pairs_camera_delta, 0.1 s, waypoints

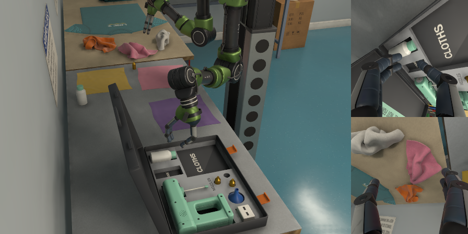R -155 -543 2064, -24 65 72, -15 71 -69, 126, tips 0 -75 146, 12 74 147, -12 74 147. L 6 85 1277, -35 83 44, 88 45 -17, 31, tips 0 25 145, 12 -24 146, -12 -24 146. Base. Camera 884, 0 -83 -56

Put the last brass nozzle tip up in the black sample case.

R: position x=+0 y=+0 z=+0 rotation rx=-0.2 ry=+0.1 rz=+0.3 | L: position x=-56 y=-33 z=+61 rotation rx=+2.2 ry=-12.8 rz=+2.5 thumb thumb_x=+0 thumb_y=+0 thumb_z=+0 index index_x=+0 index_y=+0 index_z=+0 middle middle_x=+0 middle_y=+0 middle_z=+0
